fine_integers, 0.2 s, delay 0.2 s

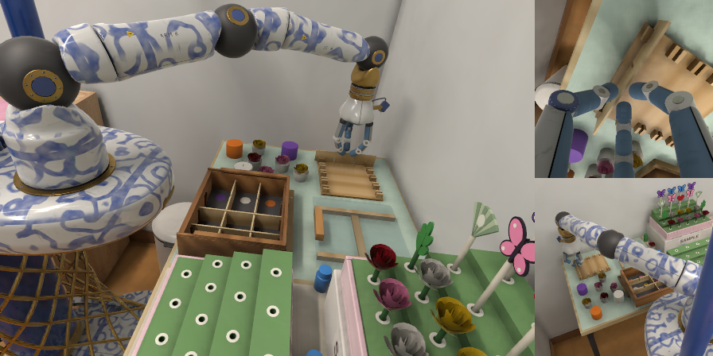R 621 331 852, 0 1 -100, 2 -100 0, 15, tips 0 -16 146, 13 7 147, -13 8 147. Base. Camera 441 -452 1247, -3 83 -55, 99 9 8
62124,33097,85202,-31364,-322,-67,1471,0,-1554,14630,1315,747,14676,-1337,764,14682,0,0,0

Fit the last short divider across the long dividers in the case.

62177,33054,83868,-31360,-307,-80,0,0,-664,14690,501,265,14696,-516,285,14698,-4,-13,1
